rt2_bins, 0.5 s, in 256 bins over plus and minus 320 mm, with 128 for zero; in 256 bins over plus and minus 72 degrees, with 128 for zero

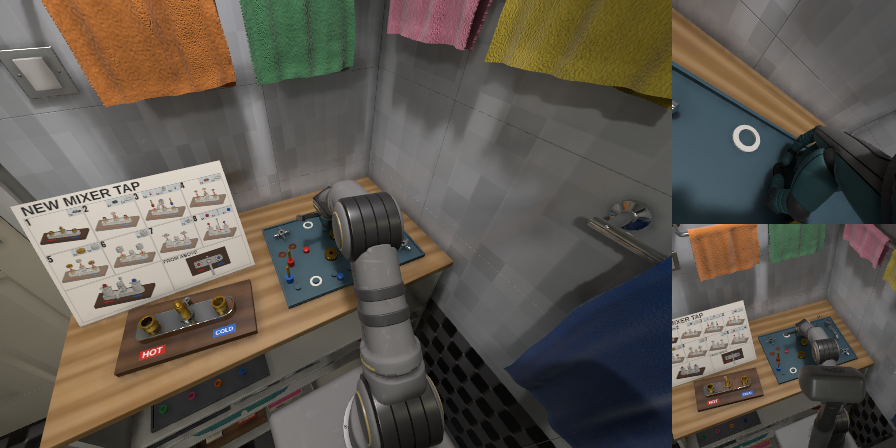R 600 -130 6, 1 0 -100, 90 -43 1, 8, tips 15 24 90, 15 52 92, 6 37 55. Base. Camera 13 122 624, 65 -32 -69, -45 -90 0

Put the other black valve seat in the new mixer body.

0 126 132 147 128 128 137 255 128 128 128 128 128 128 128 128 128 128 128 128
